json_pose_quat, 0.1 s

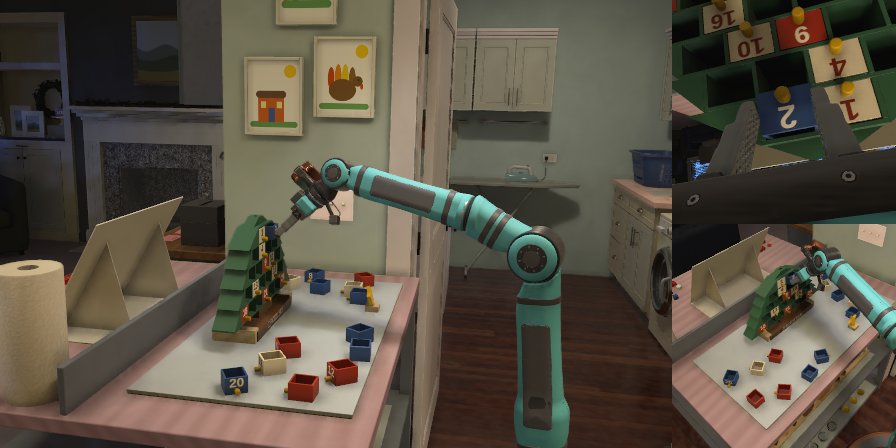R 780 -62 276, 70 8 -71, -12 99 0, 44. Base. Camera 71 1576 638, 31 -93 -19, -95 -32 2
{"arm": {"position": [0.780, -0.062, 0.276], "rotation": [0.382, -0.054, 0.922, 0.023], "gripper": 0.044}, "base": [0.000, 0.000, 0.000]}

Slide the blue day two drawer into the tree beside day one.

{"arm": {"position": [0.789, -0.061, 0.276], "rotation": [0.381, -0.054, 0.923, 0.023], "gripper": 0.021}}
